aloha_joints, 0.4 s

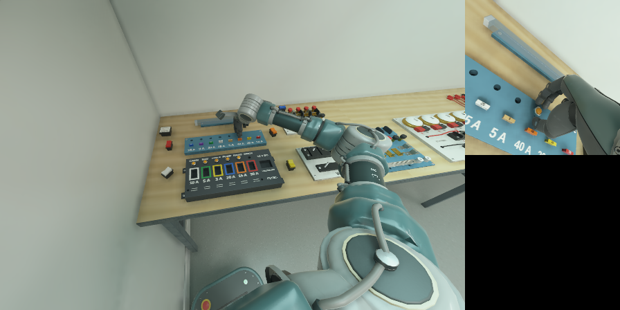R joints 66 58 -69 96 47 -69 55, 621 -292 34, 1 -1 -100, 97 -25 1, 22, tips 15 28 124, 24 65 126, 7 65 125, -10 40 66, -21 39 60. Torso joints 597. Base. Camera 125 -37 515, 60 -27 -75, -41 -91 0
[1.152, 1.018, -1.202, 1.681, 0.823, -1.201, 0.968, 0.23, 0.015, 0.028, 0.124, 0.024, 0.065, 0.126, 0.007, 0.065, 0.125, -0.010, 0.040, 0.066, -0.021, 0.039, 0.060, 0.597, 0.000, 0.000, 0.000]

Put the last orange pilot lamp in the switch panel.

[1.148, 1.012, -1.204, 1.679, 0.816, -1.200, 0.975, 0.23, 0.015, 0.029, 0.124, 0.024, 0.066, 0.126, 0.007, 0.066, 0.125, -0.010, 0.041, 0.066, -0.021, 0.039, 0.060, 0.597, 0.000, 0.000, 0.000]
